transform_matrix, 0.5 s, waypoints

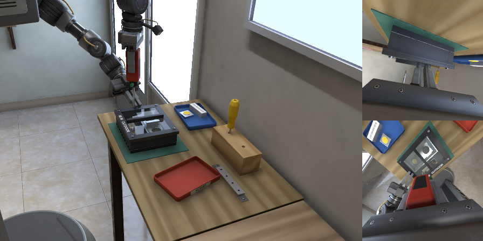R 406 -196 253, 0 0 -100, -77 -64 0, 42. L 455 -150 75, -9 -89 -45, 99 -10 1, 7. Base. Camera -219 -1026 658, 63 59 -50, 71 -70 6
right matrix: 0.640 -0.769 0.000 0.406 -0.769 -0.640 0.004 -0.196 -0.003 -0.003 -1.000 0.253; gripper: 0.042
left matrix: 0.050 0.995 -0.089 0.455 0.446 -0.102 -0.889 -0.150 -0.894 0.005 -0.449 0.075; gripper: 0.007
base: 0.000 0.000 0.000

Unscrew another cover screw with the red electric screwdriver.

right matrix: 0.640 -0.768 -0.003 0.387 -0.768 -0.640 0.007 -0.131 -0.007 -0.002 -1.000 0.255; gripper: 0.032
left matrix: 0.047 0.995 -0.087 0.455 0.464 -0.099 -0.880 -0.148 -0.885 0.001 -0.466 0.068; gripper: 0.008
